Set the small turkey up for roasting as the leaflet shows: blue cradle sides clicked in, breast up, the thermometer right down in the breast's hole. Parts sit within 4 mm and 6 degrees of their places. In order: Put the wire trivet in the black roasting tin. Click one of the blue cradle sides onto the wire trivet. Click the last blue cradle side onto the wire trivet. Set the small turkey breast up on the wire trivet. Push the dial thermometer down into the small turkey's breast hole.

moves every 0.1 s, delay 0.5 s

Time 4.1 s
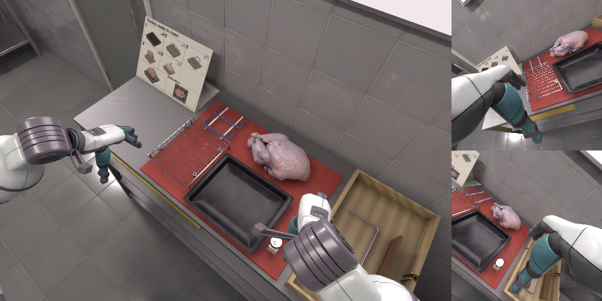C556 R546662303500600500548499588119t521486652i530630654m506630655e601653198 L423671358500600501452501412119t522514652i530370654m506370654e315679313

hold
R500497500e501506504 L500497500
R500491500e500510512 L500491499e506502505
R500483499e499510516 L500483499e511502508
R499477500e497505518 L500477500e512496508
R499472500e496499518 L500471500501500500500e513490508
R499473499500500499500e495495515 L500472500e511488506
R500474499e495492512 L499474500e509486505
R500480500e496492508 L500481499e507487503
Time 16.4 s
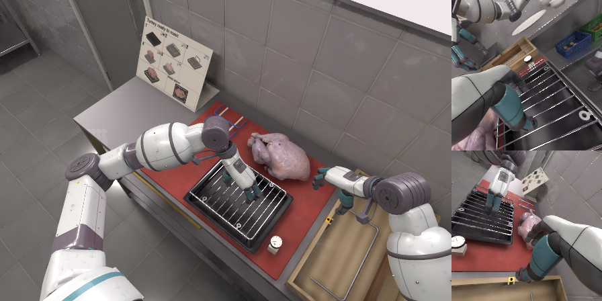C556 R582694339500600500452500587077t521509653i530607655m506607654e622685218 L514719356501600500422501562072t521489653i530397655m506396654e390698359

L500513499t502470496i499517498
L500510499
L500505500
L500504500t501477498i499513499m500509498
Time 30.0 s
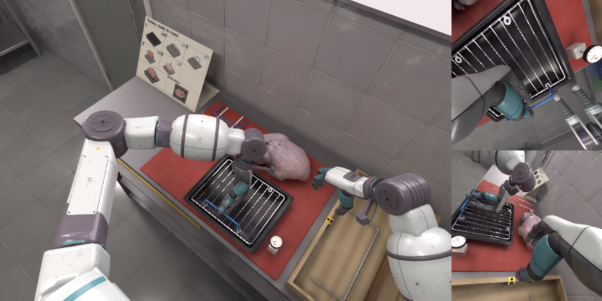C556 R582693339500600500452500587077t521509653i530607655m506607654e622685218 L502721339442534426478406473009t520467656i529437653m506438652e413662373

L499495501t502495498i500491501m499485502
L502492504t501493498i500498500m499489502
L505490512501500499500t501495499m499492502
L507489522503500497500t500499500i500501500m500499501
L505488536507500494500m500503500e497488500
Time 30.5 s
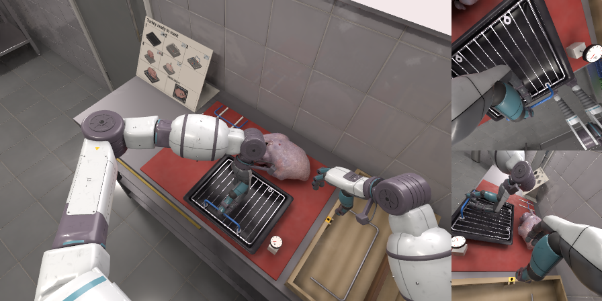C556 R582693339500600500452500587077t521509653i530607655m506607654e622685218 L501720338442535426478406472014t520464654i530427654m506432653e412661373

L502487548510500492500e491485499
L498486556513500490500e485485498
L497487559515500488500e481487497
L496488561517500488500
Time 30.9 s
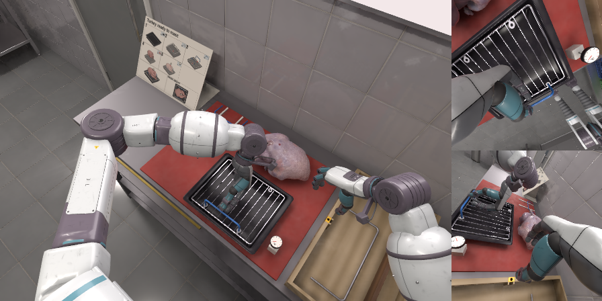C556 R582693339500600500452500587077t521509653i530607655m506607654e622685218 L503716344443538427476407470015t522458653i530425654m505420655e412659373

L496490561517500488500
L496497560517501488500
L496503560517501487500
L496508561517500487500e480501495
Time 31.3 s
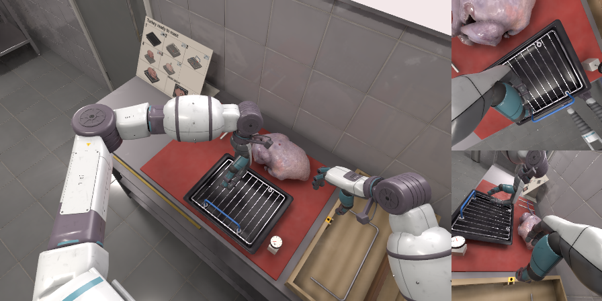C556 R582694339500600500452500587077t521509653i530607655m506607654e622685218 L503711366450557435464418455014t522459653i530424655m505424655e407654372

L496509560517500487500e481502495
L495510560517500487500e482504495
L495511559517500487500
L495511560518500487500
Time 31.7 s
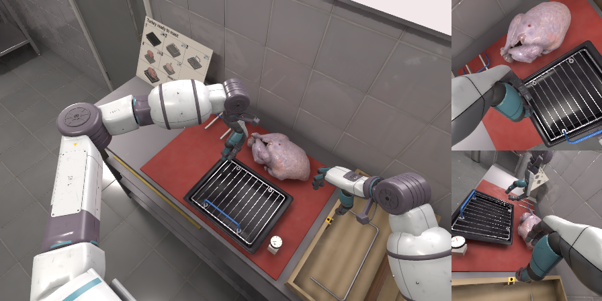C556 R582693339500600500452500587077t521509653i530607655m506607654e622685218 L503710393462579451451438439014t522459653i530425655m505424655e400652371

L496511559517500487500
L496513554516500488500
L496515549514500489500e492509497
L497517541512500491500
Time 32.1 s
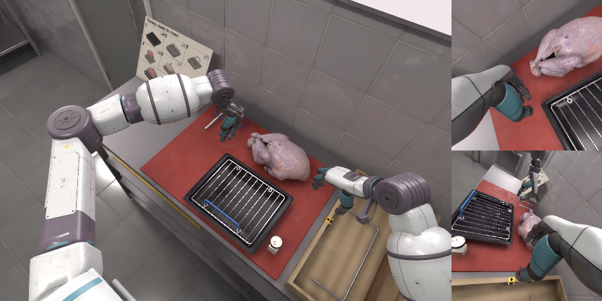C556 R582693339500600500452500587077t521509653i530607655m506607654e622685218 L502714419478593471442464427015t522459653i530425655m505424655e393654369

L498517534509500493500
L499515524507500496500
L500509515505500497500
L500504507
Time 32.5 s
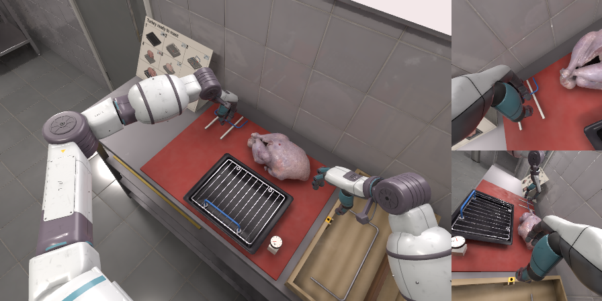C556 R582693339500600500452500587077t521509653i530607655m506607654e622685218 L501719443494599491438489422015t522459653i530425655m505424655e390658368

hold
hold
L500501499
hold
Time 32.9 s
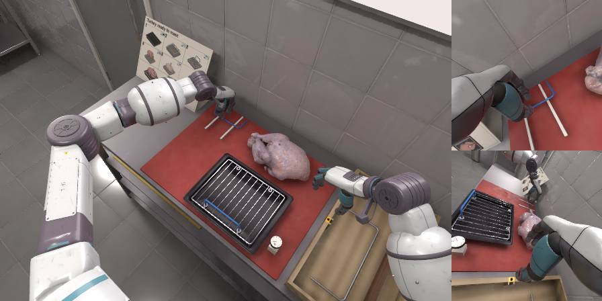C556 R582694339500600500452500587077t521509653i530607655m506607654e622685218 L501725455501600501438501422015t522459653i530425655m505424655e390661368

hold
L501504500
L503509500
L504516499500500499500
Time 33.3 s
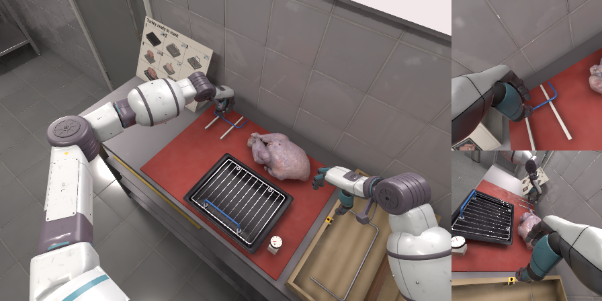C556 R582693339500600500452500587077t521509653i530607655m506607654e622685218 L501725455501600502438502422015t522459653i530425655m505424655e390662368

L505521500
L503521500
L502519500e504504501
L500515500
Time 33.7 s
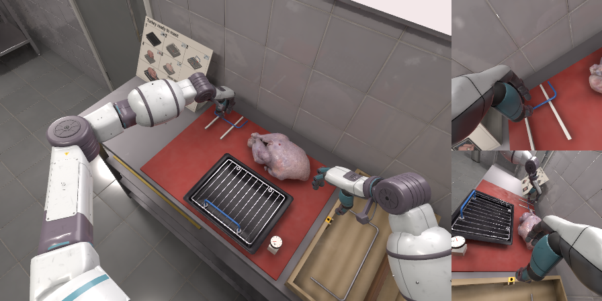C556 R582693339500600500452500587077t521509653i530607655m506607654e622685218 L502727455501600502438502422015t522459653i530425655m505424655e391662368

L500511500
L500508500
L500510500i500501500m500502500
Lt500498501i500505500m500505500
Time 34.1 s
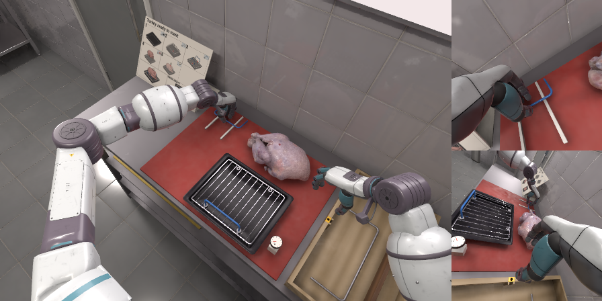C556 R582694339500600500452500587077t521509653i530607655m506607654e622685218 L503735455502600502438503422015t522459653i530425655m505424655e392665368

Lm500505500
Lt500497501i500505500m500506500
Lt500495500i500505500m500506500
Lt500494500i500505500m500506500
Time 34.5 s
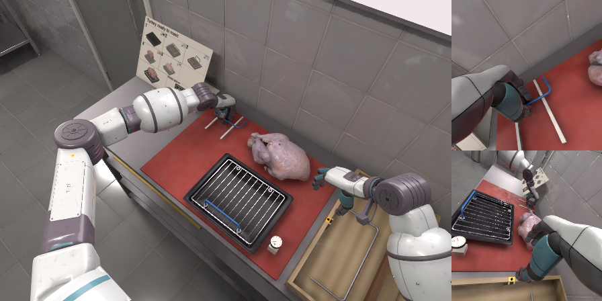C556 R582693339500600500452500587077t521509653i530607655m506607654e622685218 L503737455502600502438503422013t521458652i530425655m505424655e393666368

Lt500493500i500505500m500502500
Lt501495498i500502499m501502499
Lt502489496i500505497m501503498
Lt502483494i499509496m501506497
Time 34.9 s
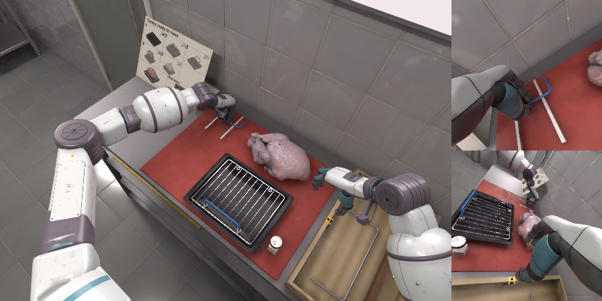C556 R582693339500600500452500587077t521509653i530607655m506607654e622685218 L503736454502600501438503422005t521457654i530431655m505431655e393666368

Lt502481494i499510496
hold
Lt502481494
hold
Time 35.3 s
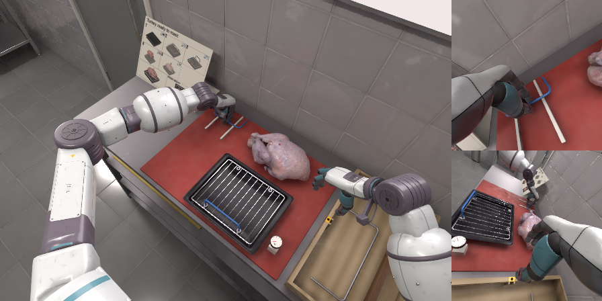C556 R582693339500600500452500587077t521509653i530607655m506607654e622685218 L503736454502600501438502422003t521456654i530433654m506433655e393666368

hold
L501505502501501501500
L501498502501503501500
L501484501503504502500
L501470499504506503500
L503464493505510506500t502483494i500510496m500506497e499484501
L503468488507514509500e499484501
L506472483509517511500e499486501
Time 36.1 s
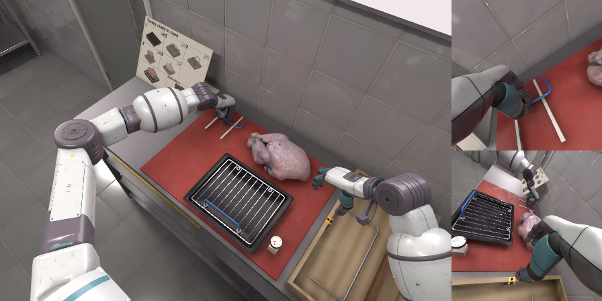C556 R582693339500600500452500587077t522509653i530607655m506607654e622685218 L503736454501600501437502423001t521455653i529434654m506434655e393666368

L507478481509519513500e499488500
L509479480510521513500e501488501
L508478479510521514500
L507478478510521514500
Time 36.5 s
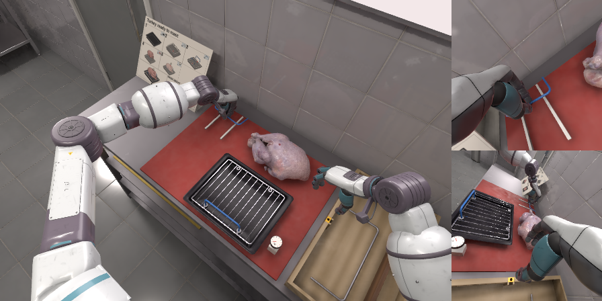C556 R582693339500600500452500587077t522509653i530607655m506607654e622685218 L504725453495600508428502431000t521454653i529434654m506433655e392660368

L508477478510521513500
L507480478509521514500
L507481478509521514500
L508485475510521514500
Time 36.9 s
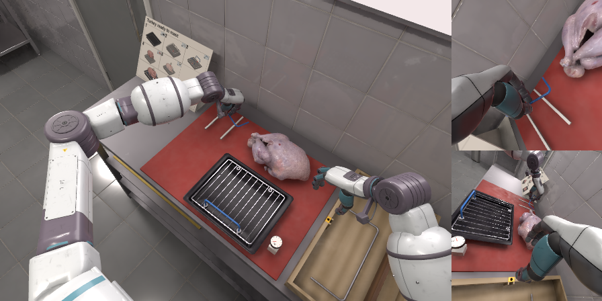C556 R582694339500600500452500587077t521509653i530607655m506607654e622685218 L506715446482595527411496454000t521454653i529434654m506433655e391655368

L509490473510521513500e501490500
L509495470510521514500e501490500
L509498469510521514500
L509501468509520514500
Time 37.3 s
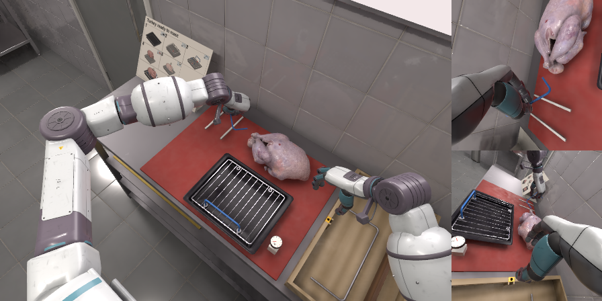C556 R582693339500600500452500587077t521509653i530607655m506607654e622685218 L508705437475584547403482481000t521454653i529434654m506433655e391651368

L509500469509520513500
L508500469510521513500
L507501469510521514500
L508500469510521514500e505491501
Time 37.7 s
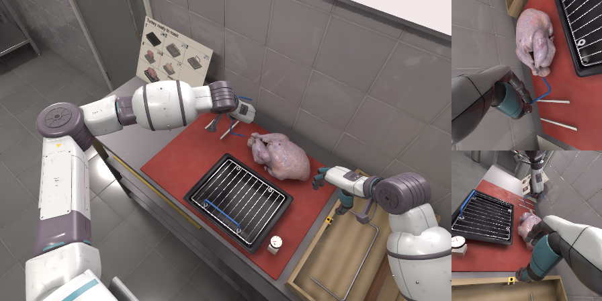C556 R582693339500600500452500587077t521509653i530607655m506607654e622685218 L512701426478570568407464507000t521454653i529434654m506433655e391648368

L508500469510520514500
L508500469510520513500
L508502469510521514500
L507500471510521514500
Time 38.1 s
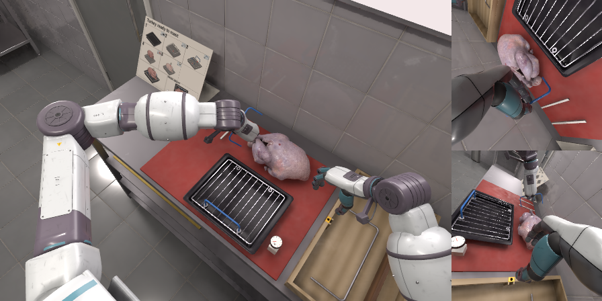C556 R582694339500600500452500587077t521509653i530607655m506607654e622685218 L516700414489555583422444527000t521454653i529434654m506433655e392647368

L507501471510521513500
L507503472510520513500
L506506473510520514500e510492502
L506510475510521514500
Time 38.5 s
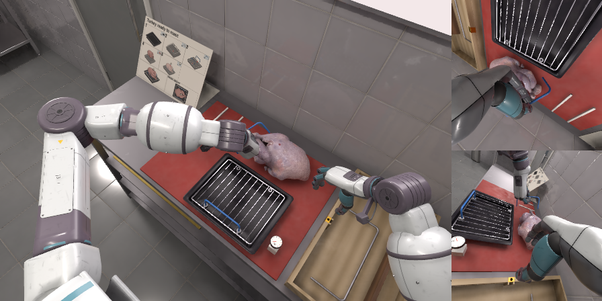C556 R582694339500600500452500587077t521509653i530607655m506607654e622685218 L520700401506540591445425537000t521454653i529434654m506433655e395644369

L506513477510521514500
L505516477510520513500
L505514478510520513500
L504514482508517511500
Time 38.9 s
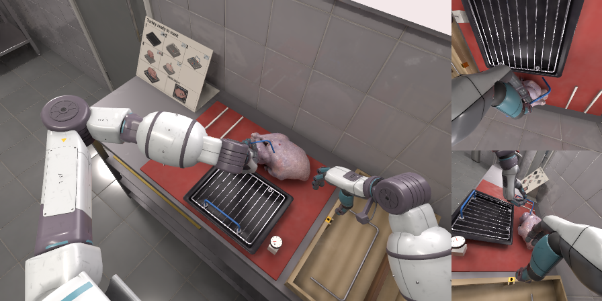C556 R582693339500600500452500587077t522509653i530607655m506607654e622685218 L524700389528529591473411537000t521454653i529434654m506433655e398642370

L503513487505512508500
L502510493503506504500e504499502
L501507497501503502500
hold
